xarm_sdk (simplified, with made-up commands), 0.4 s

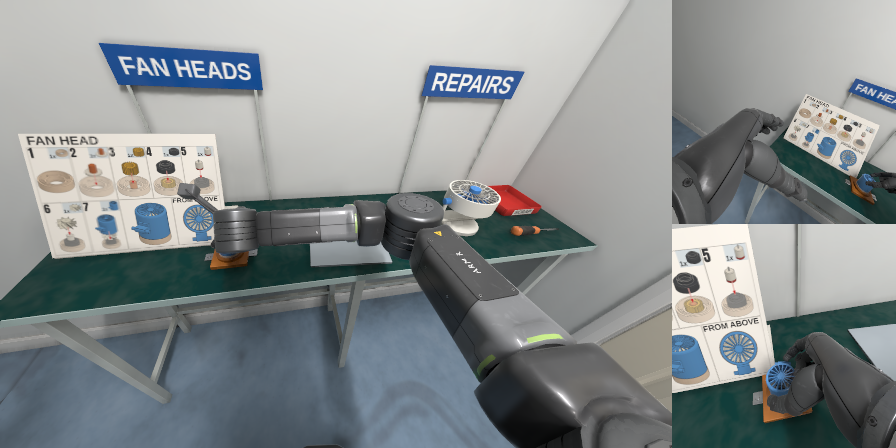R 642 23 82, 41 50 -76, 77 -64 0, 40, tips 14 9 124, 14 84 125, 6 44 66, -10 41 59, -22 41 53. L 380 437 284, 58 -64 -50, -80 -56 -22, 96, tips 15 12 123, 21 -106 124, 4 -106 125, -13 -107 122, -28 -104 102. Base. Head -25 32. Camera 152 -35 482, 68 -36 -64, -41 -91 7
right.set_servo_cartesian([642.3, 23.5, 82.3, -179.9, -40.2, 50.0])
right.set_gripper_position(356)
right.move_thumb(14.2, 8.8, 124.1)
right.move_index(14.5, 84.0, 125.2)
right.move_middle(6.1, 44.0, 66.5)
right.move_ring(-10.2, 40.9, 59.0)
right.move_little(-22.2, 41.4, 53.2)
left.set_servo_cartesian([379.8, 437.4, 284.5, -156.4, -56.9, -75.3])
left.set_gripper_position(850)
left.move_thumb(15.0, 12.0, 123.1)
left.move_index(21.1, -105.6, 124.2)
left.move_middle(4.0, -106.2, 125.3)
left.move_ring(-12.6, -106.9, 121.5)
left.move_little(-28.1, -104.4, 102.2)
base.move(0.0, 0.0, 0.0)
head.move(-24.6, 31.6)

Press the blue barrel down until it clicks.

right.set_servo_cartesian([643.0, 23.5, 93.8, -180.0, -40.2, 50.1])
right.set_gripper_position(358)
right.move_thumb(14.8, 9.3, 124.1)
right.move_index(14.5, 84.7, 125.2)
right.move_middle(6.0, 44.0, 73.5)
right.move_ring(-10.2, 40.3, 64.9)
right.move_little(-21.0, 39.0, 58.9)
left.set_servo_cartesian([379.8, 437.2, 284.5, -156.1, -56.9, -75.5])
base.move(0.0, -0.1, 0.0)
